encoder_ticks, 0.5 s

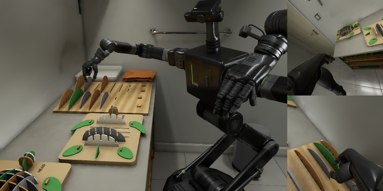R joints 91 78 -68 99 71 -67 31, 545 -457 931, 7 2 -100, 98 -16 7, 10, tips 15 29 124, 15 65 126, 7 43 74, -10 40 66, -21 39 59. L joints 25 95 31 103 97 -98 16, 377 471 1110, 0 0 -100, -100 0 0, 96, tips 15 12 123, 21 -106 124, 4 -106 125, -13 -107 122, -28 -104 102. Torso joints 180. Base. Camera 818 863 1362, -39 -84 -38, -90 43 -1
3083,2940,1275,3170,2859,1285,2405,10,15,29,124,15,65,126,7,43,74,-10,40,66,-21,39,59,2332,3132,2398,3219,3151,937,2227,96,15,12,123,21,-106,124,4,-106,125,-13,-107,122,-28,-104,102,180,0,0,2048

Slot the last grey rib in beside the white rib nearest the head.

3057,2998,1298,3038,2826,1291,2399,10,15,28,124,15,64,126,6,43,75,-10,41,65,-21,39,58,2332,3132,2398,3219,3151,937,2227,96,15,12,123,21,-106,124,4,-106,125,-13,-107,122,-28,-104,102,180,0,0,2048
